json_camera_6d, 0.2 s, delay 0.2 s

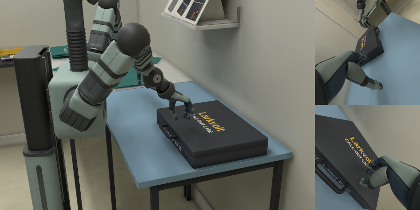R 85 42 1386, 9 92 39, 92 -22 31, 26, tips 13 20 104, 18 59 106, 3 59 105, -10 59 102. L -57 -99 1752, 13 96 23, -62 -10 78, 76, tips 12 5 104, 18 -84 105, 3 -83 105, -11 -84 103. Base. Camera 1484, -2 -93 -37
{"right": {"position": [0.085, 0.042, 1.386], "rotation": [-0.374, -0.328, 0.868, 0.923, -0.220, 0.314], "gripper": 0.026, "thumb": [0.013, 0.020, 0.104], "index": [0.018, 0.059, 0.106], "middle": [0.003, 0.059, 0.105], "ring": [-0.010, 0.059, 0.102]}, "left": {"position": [-0.057, -0.099, 1.752], "rotation": [-0.774, 0.245, -0.584, -0.619, -0.101, 0.779], "gripper": 0.076, "thumb": [0.012, 0.005, 0.104], "index": [0.018, -0.084, 0.105], "middle": [0.003, -0.083, 0.105], "ring": [-0.011, -0.084, 0.103]}, "base": [0.000, 0.000, 0.000]}

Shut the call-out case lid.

{"right": {"position": [0.093, 0.055, 1.313], "rotation": [-0.482, -0.309, 0.819, 0.870, -0.281, 0.406], "gripper": 0.060, "thumb": [0.013, 0.001, 0.104], "index": [0.018, 0.077, 0.106], "middle": [0.003, 0.077, 0.105], "ring": [-0.010, 0.077, 0.102]}, "left": {"position": [-0.071, -0.111, 1.781], "rotation": [-0.676, 0.285, -0.680, -0.722, -0.071, 0.688], "gripper": 0.081, "thumb": [0.012, 0.010, 0.103], "index": [0.018, -0.089, 0.104], "middle": [0.003, -0.090, 0.105], "ring": [-0.010, -0.090, 0.103]}, "base": [0.000, 0.000, 0.000]}
